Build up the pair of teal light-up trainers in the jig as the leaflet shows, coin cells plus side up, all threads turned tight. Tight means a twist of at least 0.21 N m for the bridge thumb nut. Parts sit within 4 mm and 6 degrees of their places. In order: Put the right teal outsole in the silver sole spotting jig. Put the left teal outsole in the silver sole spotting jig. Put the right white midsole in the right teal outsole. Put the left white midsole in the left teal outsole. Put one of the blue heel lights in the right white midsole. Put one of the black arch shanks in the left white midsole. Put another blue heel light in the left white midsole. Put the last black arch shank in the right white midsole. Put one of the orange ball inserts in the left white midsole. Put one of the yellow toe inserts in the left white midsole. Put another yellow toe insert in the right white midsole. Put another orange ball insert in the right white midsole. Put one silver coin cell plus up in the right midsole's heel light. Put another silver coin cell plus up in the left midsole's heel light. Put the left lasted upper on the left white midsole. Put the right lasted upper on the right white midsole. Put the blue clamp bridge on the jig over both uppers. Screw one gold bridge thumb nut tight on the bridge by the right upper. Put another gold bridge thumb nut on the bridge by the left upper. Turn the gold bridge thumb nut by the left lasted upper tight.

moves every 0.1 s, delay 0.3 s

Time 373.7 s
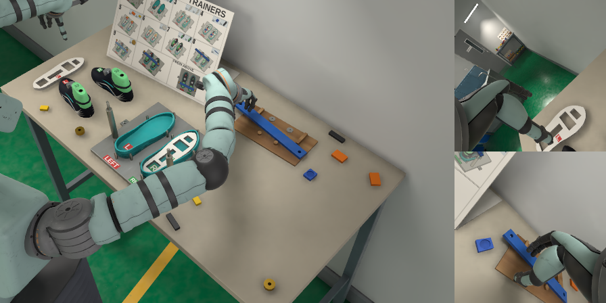C550 R512778524500600500573500568044t513511605i518567605m503567605e490729432 L370755589500600500573500432076t512506604i518419607m503415606e334708519

L499525499
L499532499
L498535499
L498536499
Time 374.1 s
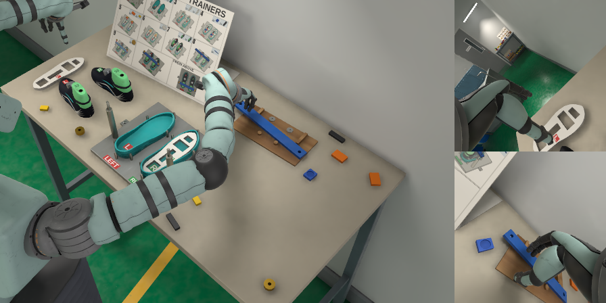C550 R512778524500600500573500568044t513511605i518567605m503567605e489729432 L370763589500600500573500432076t512506604i518419607m503415606e333711520

L499535499
L499534499
L499530499
L499524499
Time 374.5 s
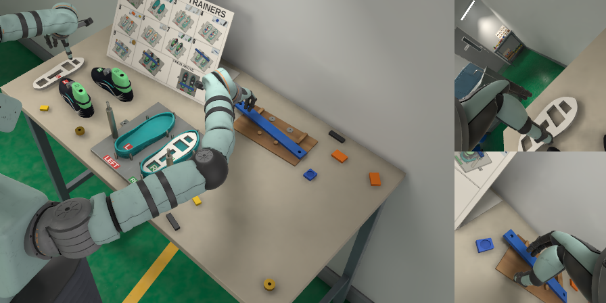C550 R512778524500600500573500568044t513511605i518567605m503567605e490729432 L370779589500600500573500432076t512506604i518419607m503415606e333718522

L498517498
L498512498
L499505499
L499500499
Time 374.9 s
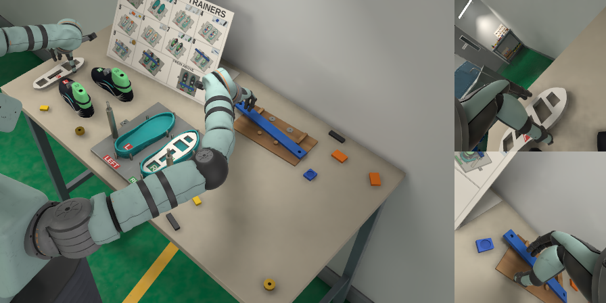C550 R512778524500600500573500568044t513511605i518567605m503567605e490729432 L370791590500600500573500432076t512506604i518419607m503415606e334725523

L499499498
hold
Lt500497500m500502500
R499498498 Lt500495500i500498499m500504500
R499497497 Lt500495500i500498499m500504500
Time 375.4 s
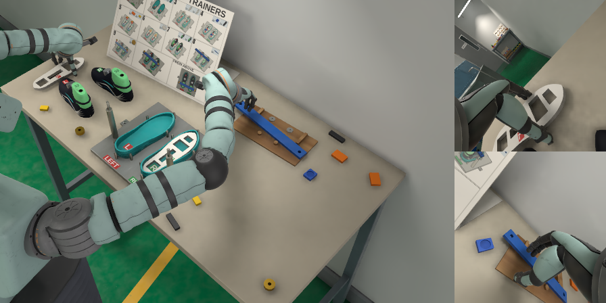C550 R512778524500600500573500568044t513511605i518567605m503567605e490729432 L370793590500600500573500432076t512506604i518419607m503415606e335726523

R499497498499500499500 Lt500495500i500498499m500504500
Lt500495500m500504500
R499498499500500500500 Lt500495500i500497498m500505500
Lt500495500i500492498m500505500
Lt500498500m500505500
